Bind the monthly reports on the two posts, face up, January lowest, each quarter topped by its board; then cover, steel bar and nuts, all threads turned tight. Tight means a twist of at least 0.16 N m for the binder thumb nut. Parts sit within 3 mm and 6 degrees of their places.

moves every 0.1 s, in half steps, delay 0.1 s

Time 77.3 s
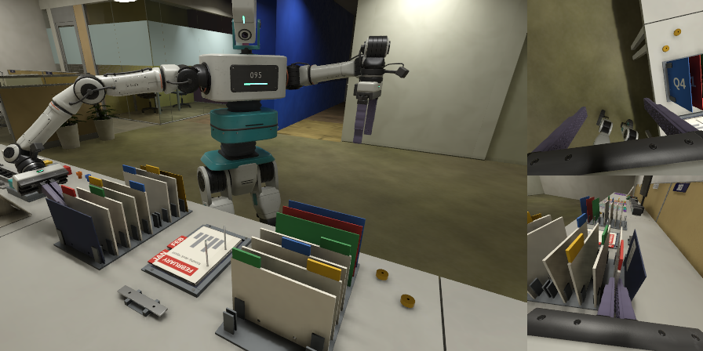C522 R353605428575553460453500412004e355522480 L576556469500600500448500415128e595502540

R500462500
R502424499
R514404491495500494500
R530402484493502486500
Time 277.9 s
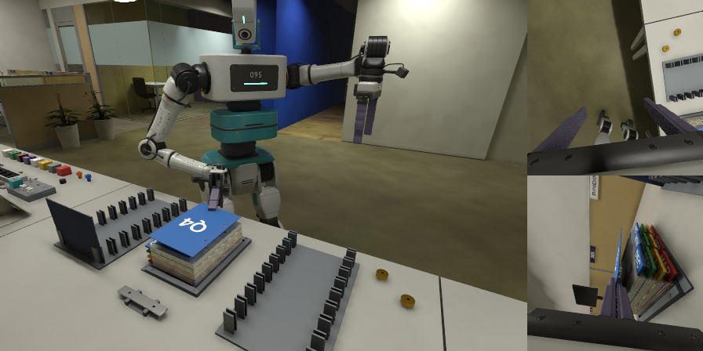C522 R457604430507503400495600503001e383581516 L576556469500600500448500415128e595502540

hold
R500502500
hold
hold
hold
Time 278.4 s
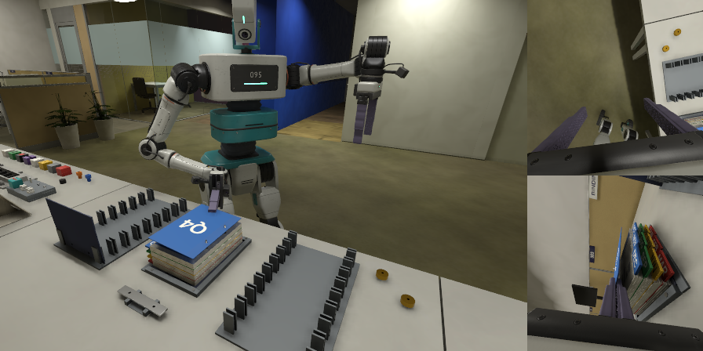C522 R457605430507503400495600503001e383581516 L576556469500600500448500415128e595502540

R500500500504500498500
R502500499506500495500
R502500499506500495500
R501502502506500495511
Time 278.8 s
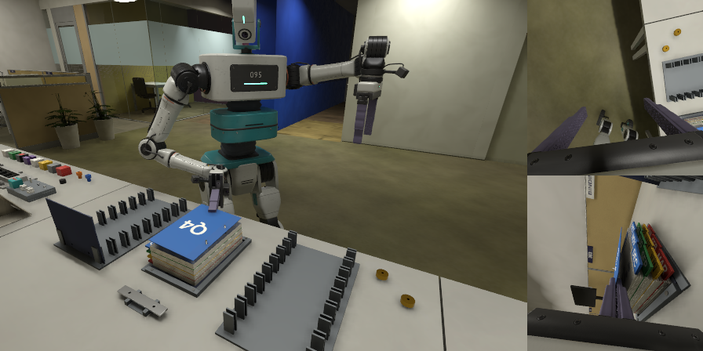C522 R457605430507506400497600506001e383581516 L576556469500600500448500415128e595502540

R500502500505500497500
R500500500
R500500500500500500500
R498500505499498498500
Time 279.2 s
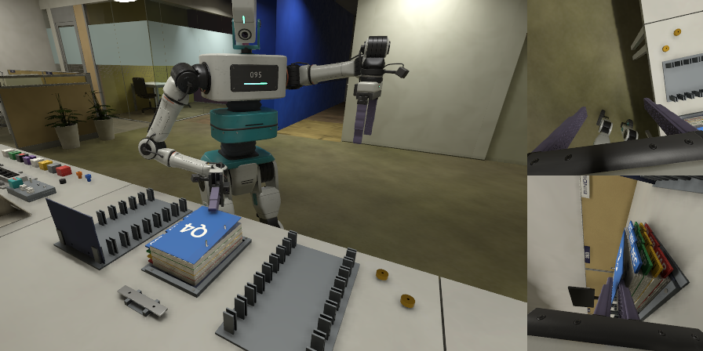C522 R458606430507509401499600509012e383581517 L576556469500600500448500415128e595502540

R494498525499484498500
R491496546499470498500
R490494558501464497500
R491490555501466497500
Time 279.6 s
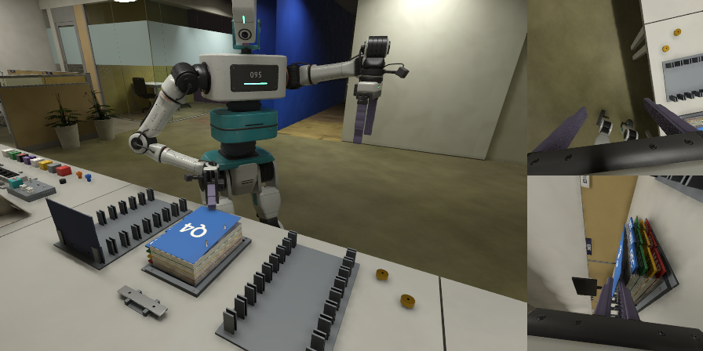C522 R456605437522509403499600509012e374575516 L576556469500600500448500415128e595502540

R495464536499472498500
R501436515499478498515
R517420503498488505500e473460466
R531416496493494514500
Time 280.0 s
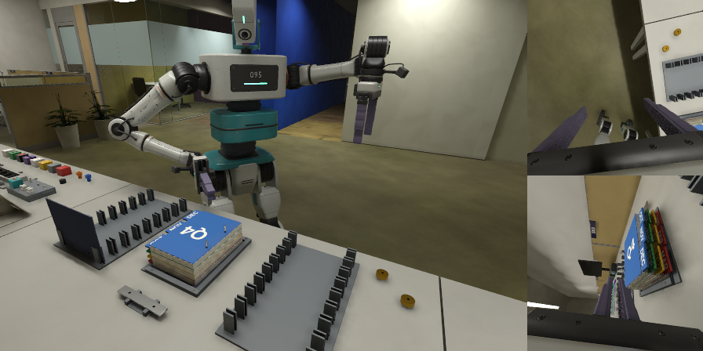C522 R456595443541509409498600509014e360560510 L576556469500600500448500415128e595502540

R534424473492494520500
R528434447489492523500
R516446426488490526500
R503458414488488530500
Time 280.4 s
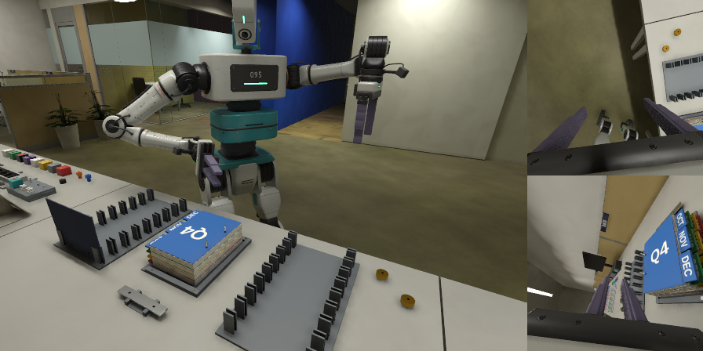C522 R462580436544510411482598502027e359558503 L576556469500600500448500415128e595502540

R487468407489488534500
R471476405491488533500
R456484408492488535500
R446492415492490535500
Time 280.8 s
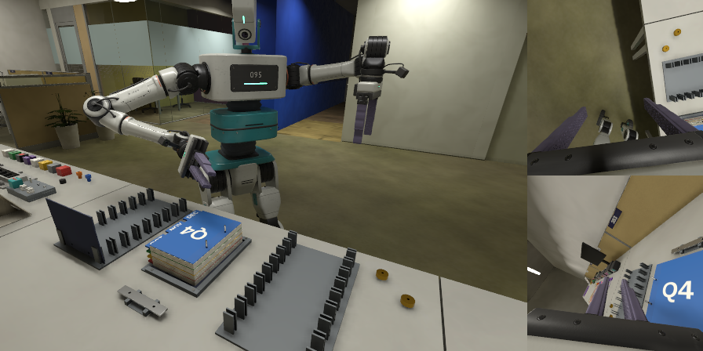C522 R458573415550515414459591492027e356540486 L576556469500600500448500415128e595502540

R435500424492492535500
R426502433490492536500e530352450
R417500446490490536500e538364469
R405498459489490534500e541380483
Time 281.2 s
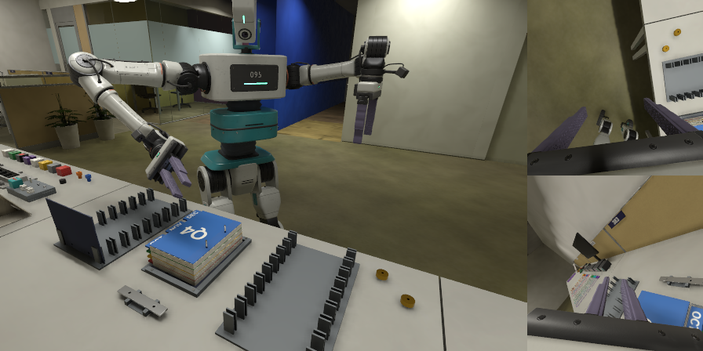C522 R444573399551522417437576482027e359507473 L576556469500600500448500415128e595502540

R399498475491486533500
R396496487492484530500
R394494500491482528500e527438505
R395496508491478527500e525454501
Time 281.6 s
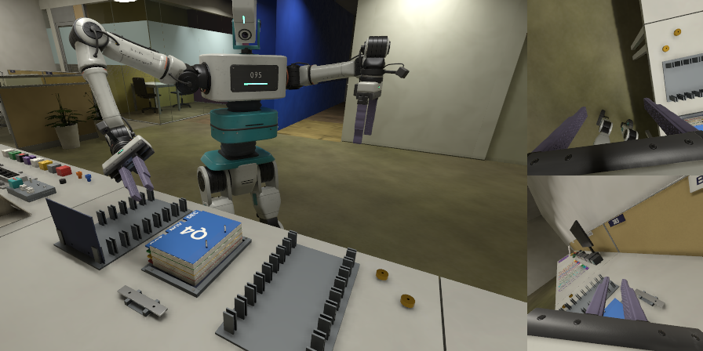C522 R425573395554529421425560471027e367485471 L576556469500600500448500415128e595502540

R399496515491476527500e519472498
R399496521491474524500e512486497
R400494528492472521500e505500496
R402496531492470520500e496516495
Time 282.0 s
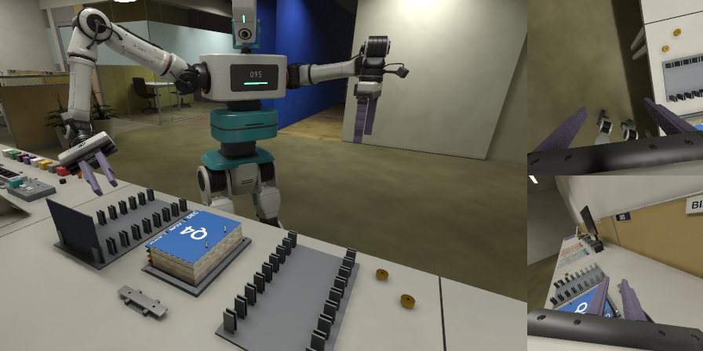C522 R399571398563536431423540451027e371478471 L576556469500600500448500415128e595502540

R403498533489470519500e487528495
R402498536489470519500
R401500538492470520500
R402504540489470519500
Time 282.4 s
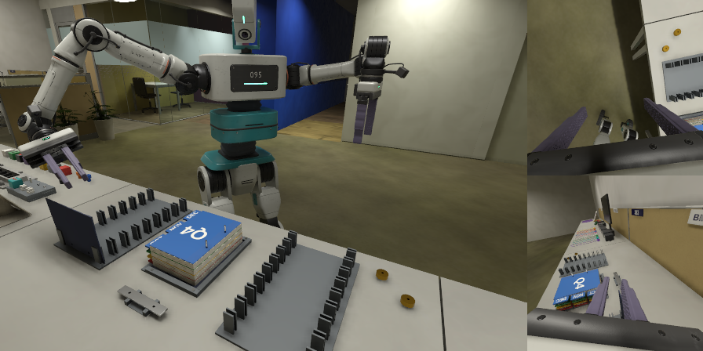C522 R377570406572541444432525431027e369483470 L576556469500600500448500415128e595502540

R403510542489472519500
R403516542489476519500
R409522541489480519500
R418532541489482519500
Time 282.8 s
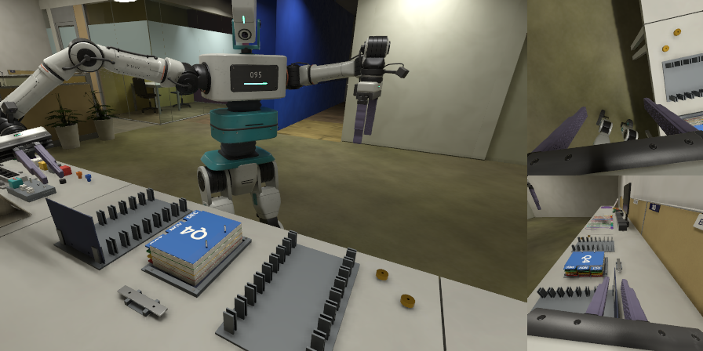C522 R356572416576548456445511417027e361496472 L576556469500600500448500415128e595502540

R434544534490486516500
R453552522492492511500
R476534509494498507500
R492512502497500504500
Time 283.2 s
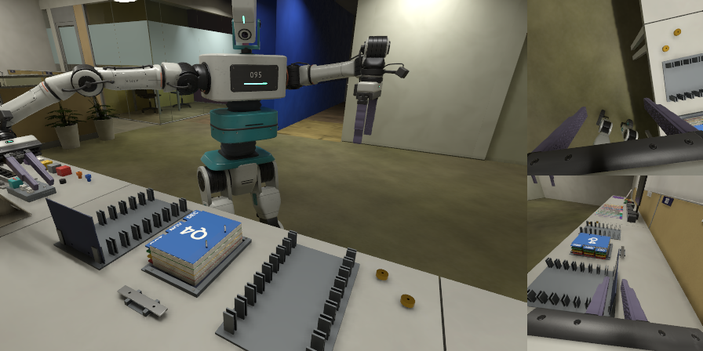C522 R343582423575553461453501412027e355515478 L576556469500600500448500415128e595502540

hold
hold
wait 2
R501498497
hold
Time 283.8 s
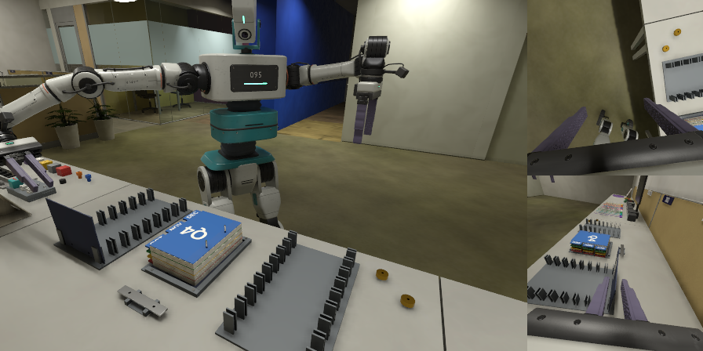C522 R343582422575553460453500412027e355516479 L576556469500600500448500415128e595502540

R501500497
hold
hold
hold
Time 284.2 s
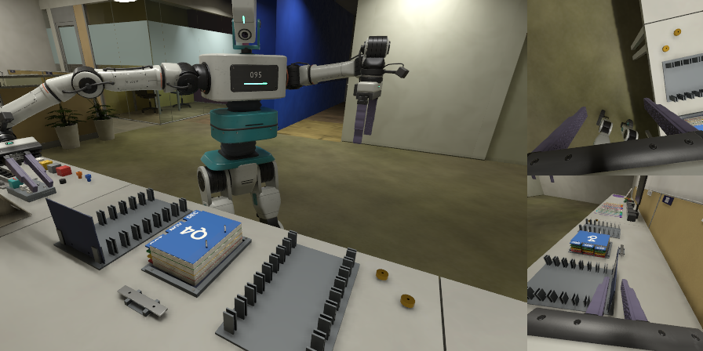C522 R343582422574553460453500412027e355516479 L576556469500600500448500415128e595502540

R500504500 L500504500
R500518500e499522503 L500518500e500518500
R500536500e499540503 L500536500e501534502
R500546500e499550503 L500546500e501542502
R500546500e499548503 L500546500e501542502
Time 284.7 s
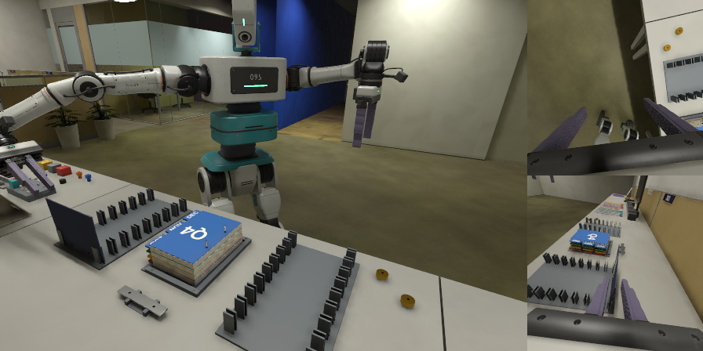C522 R343586422575553460453500412027e355521479 L576561469500600500448500415128e595506540

R500538500e500540500 L501540502e500538500
R500530500e501532497 L500530500e500534500
R500518500e502518495 L500516500e497524499
hold
